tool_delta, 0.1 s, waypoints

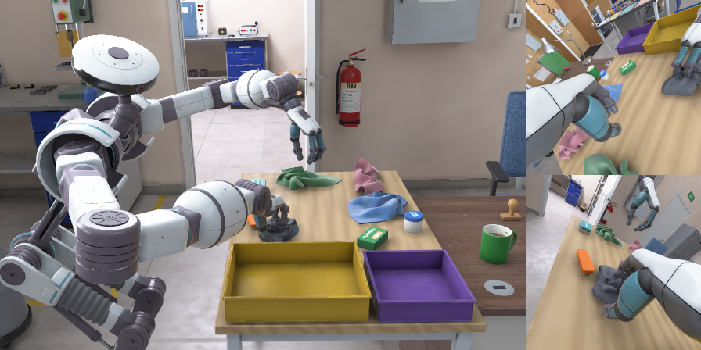R 6 722 1364, 11 97 23, 44 -25 86, 52, tips 21 22 153, 30 94 154, 6 94 154. L 126 591 1647, 0 100 0, -75 0 66, 24, tips 22 -36 153, 30 -80 155, 6 -80 155. Base. Camera 757, -1 37 93, 100 3 0

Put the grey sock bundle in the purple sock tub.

R500499504500500500501t500501500i500499500m500499500 L501500500500500501501t500500500i500500500m500499500 B500500500
